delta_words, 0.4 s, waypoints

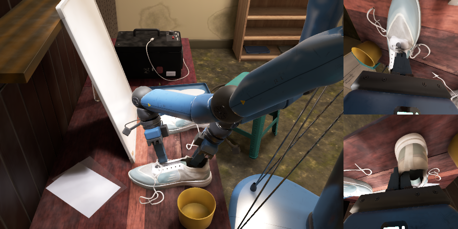R 89 768 759, -42 91 4, -13 -1 -99, 8. L -24 743 744, 28 90 -33, 6 33 94, 1. Base. Camera 825, 1 60 80, 100 -1 0

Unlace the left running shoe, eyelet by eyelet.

R down 3 away 1 tipaway 0 close 8 L left 18 up 8 near 36 tipaway 0 close 1 B500500500
